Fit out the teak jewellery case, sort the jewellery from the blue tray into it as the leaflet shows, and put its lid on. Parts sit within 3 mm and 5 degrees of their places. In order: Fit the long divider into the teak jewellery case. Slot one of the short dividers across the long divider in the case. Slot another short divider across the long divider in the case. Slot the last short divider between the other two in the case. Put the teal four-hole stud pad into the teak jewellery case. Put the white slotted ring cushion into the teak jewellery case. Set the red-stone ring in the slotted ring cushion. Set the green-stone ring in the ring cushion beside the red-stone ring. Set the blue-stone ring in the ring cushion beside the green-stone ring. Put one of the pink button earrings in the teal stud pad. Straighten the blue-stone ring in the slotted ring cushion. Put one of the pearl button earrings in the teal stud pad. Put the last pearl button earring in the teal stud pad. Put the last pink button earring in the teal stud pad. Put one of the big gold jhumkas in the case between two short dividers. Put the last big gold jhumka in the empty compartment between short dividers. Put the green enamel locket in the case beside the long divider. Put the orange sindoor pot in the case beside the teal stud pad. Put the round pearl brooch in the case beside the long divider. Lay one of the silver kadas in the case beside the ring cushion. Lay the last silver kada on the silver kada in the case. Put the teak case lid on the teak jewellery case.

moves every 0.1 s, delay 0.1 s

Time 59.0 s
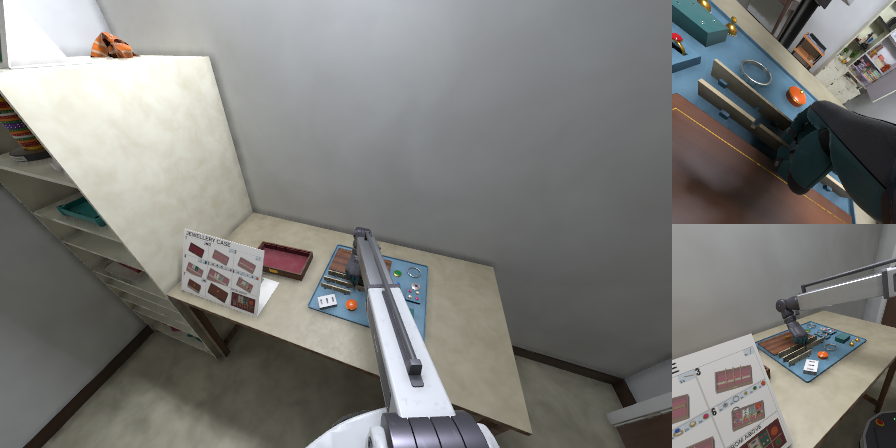C539 R528732424500600500467500406000t518539603i520553602m506533578r492529571l484530561e534673428

R500487500m501499496r500499496l500501499
R500477500m501499496r500500496l500501499
R500472500
R500472500m500500497r500500497l500501499
R500480500
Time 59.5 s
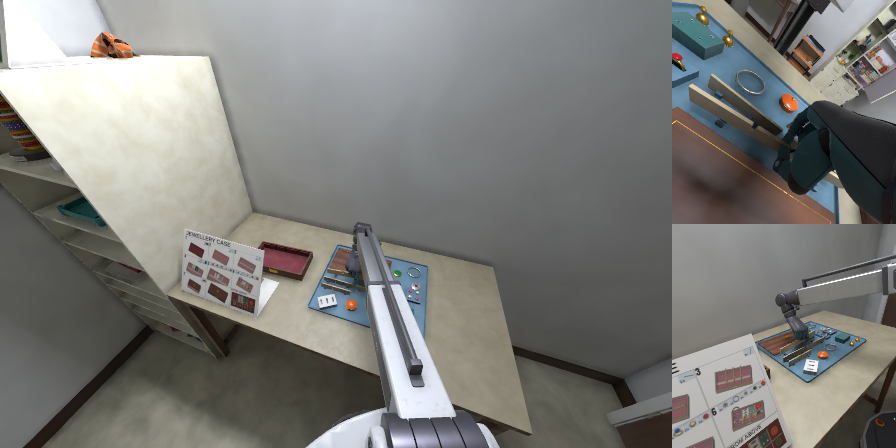C539 R528723424500600500467500405000t517540603i520553602m507532572r492528567l483530558e534666427

R500490500
Rr500501498
hold
hold
B502502500
B506508500
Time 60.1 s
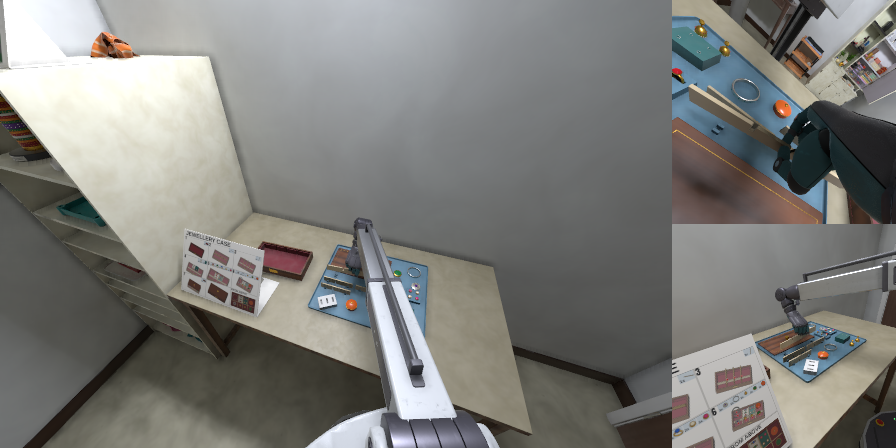C539 R528718424500600500467500405000t517540603i520553602m507532570r492529565l483531557e534661427

B513518500
B520528500
B526536500
B530543501
B534548501
